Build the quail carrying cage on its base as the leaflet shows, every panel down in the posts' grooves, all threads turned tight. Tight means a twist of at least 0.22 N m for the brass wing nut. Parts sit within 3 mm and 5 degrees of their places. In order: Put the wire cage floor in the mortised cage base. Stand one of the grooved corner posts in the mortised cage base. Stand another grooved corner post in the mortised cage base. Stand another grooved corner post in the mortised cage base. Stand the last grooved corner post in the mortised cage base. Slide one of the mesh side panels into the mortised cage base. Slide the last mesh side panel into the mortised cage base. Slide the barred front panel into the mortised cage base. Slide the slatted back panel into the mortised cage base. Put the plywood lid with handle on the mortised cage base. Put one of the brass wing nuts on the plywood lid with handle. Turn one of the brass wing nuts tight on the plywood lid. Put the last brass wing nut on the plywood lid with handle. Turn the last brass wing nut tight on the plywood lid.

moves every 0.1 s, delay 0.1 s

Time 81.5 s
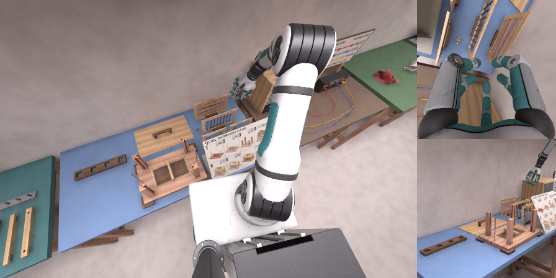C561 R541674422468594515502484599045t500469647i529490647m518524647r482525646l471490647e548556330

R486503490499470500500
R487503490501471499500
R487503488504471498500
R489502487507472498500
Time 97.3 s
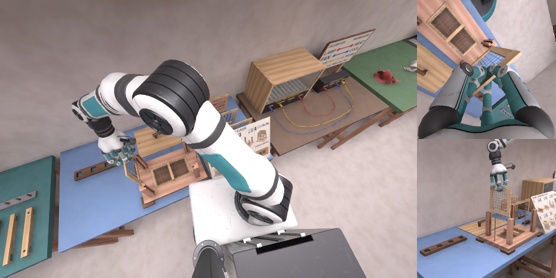C561 R411662315511595471407500464017t500489645i510498647m510516647r491517647l491498648e485554295

R502509499
R501508500
hold
R501501500
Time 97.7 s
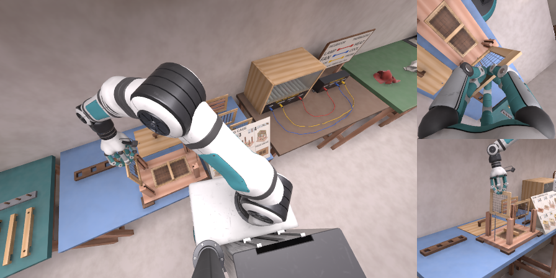C561 R411667315512595471407500464017t500489645i510498647m510516647r491517647l491498648e483555296

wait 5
Rl505505497
hold
R501501500
R501508499
R500517499
R500523499500500499500
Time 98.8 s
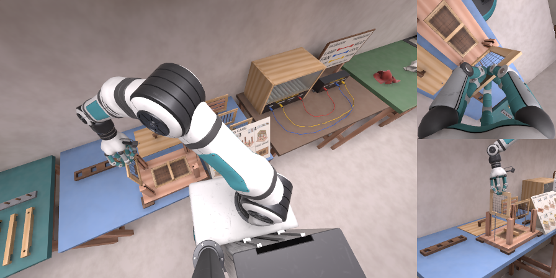C561 R411667315511595471407500464017t500489645i510498647m510516647r491517647l491498648e483556296

R501525499
R501526500
R501527500
R501528500
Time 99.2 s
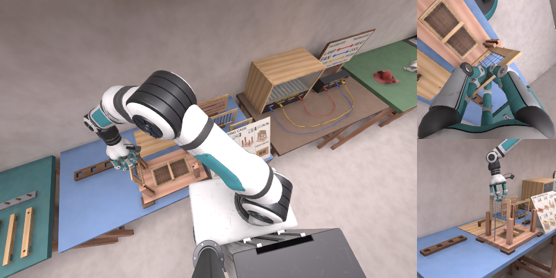C561 R411679315513595471407501464017t500489645i510498647m510516647r491517647l491498648e478561298

R502528500
R501528500
R501528499
R501527499
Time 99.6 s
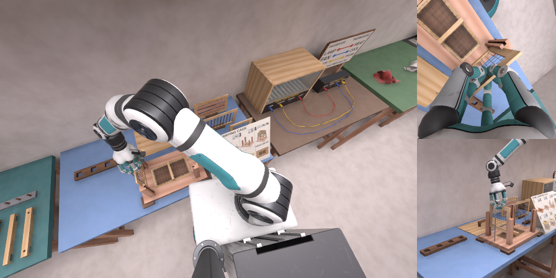C561 R411690315513595471407502464017t500489645i510498647m510516647r491517647l491498648e474567300

R501527499
R501524500
R501520500l505504497
R502514500
